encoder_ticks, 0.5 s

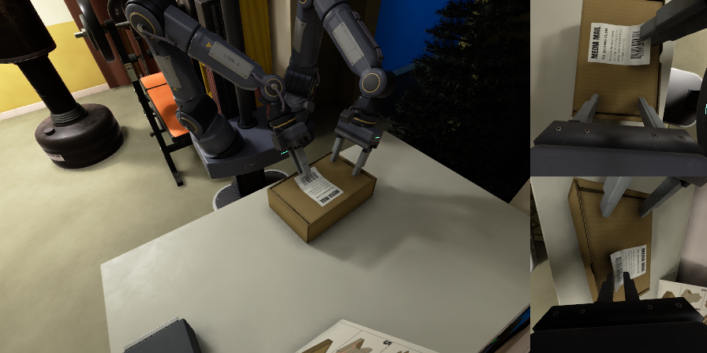R joints -34 21 4 119 -64 35 -15, 443 -24 106, 57 9 -82, 81 13 57, 16. L joints -47 33 -50 101 33 55 82, 469 96 88, 9 -37 -92, -99 -16 -3, 70. Torso joints 361. Base. Camera 905 -318 611, -67 26 -69, 44 89 -9
1666,2289,2096,3404,1315,2447,1875,16,1516,2425,1479,3196,2420,2677,2985,70,361,0,0,2048

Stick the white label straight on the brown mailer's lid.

1694,2270,2136,3341,1444,2513,1735,0,1521,2434,1483,3202,2423,2670,2982,70,360,0,0,2048
